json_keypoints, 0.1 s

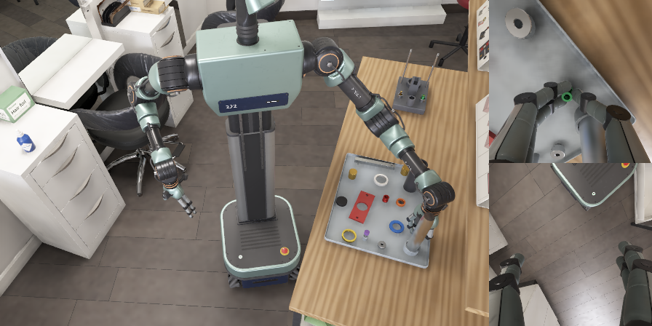R 159 -338 816, 0 0 -100, 64 77 0, 126, tips 0 -75 146, 12 74 147, -12 74 147. L 447 539 870, 0 0 -100, 95 31 0, 2, tips 0 9 145, 12 -7 146, -12 -12 146. Base. Camera 1080 -82 2129, -64 2 -77, 11 99 -6
{"right": {"points": [159.4, -337.9, 936.3, 112.5, -394.3, 816.5, 206.2, -282.2, 816.1], "thumb": [0.0, -74.9, 145.6], "index": [11.5, 73.7, 146.7], "middle": [-11.5, 73.7, 146.7]}, "left": {"points": [446.9, 538.1, 989.9, 457.3, 542.0, 869.9, 436.5, 535.3, 869.9], "thumb": [0.0, 9.5, 144.6], "index": [11.5, -7.1, 145.8], "middle": [-11.5, -11.8, 146.2]}, "base": [0.0, 0.0, 0.000]}

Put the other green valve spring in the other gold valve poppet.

{"right": {"points": [159.5, -337.9, 936.3, 112.6, -394.3, 816.5, 206.3, -282.2, 816.1], "index": [11.5, 73.6, 146.8], "middle": [-11.5, 73.6, 146.8]}, "left": {"points": [439.4, 534.2, 1012.0, 449.0, 537.9, 892.0, 430.0, 531.7, 892.0], "thumb": [0.0, 4.9, 142.7], "index": [11.5, -5.4, 145.1], "middle": [-11.5, -6.5, 144.1]}, "base": [-0.3, -0.1, 0.000]}
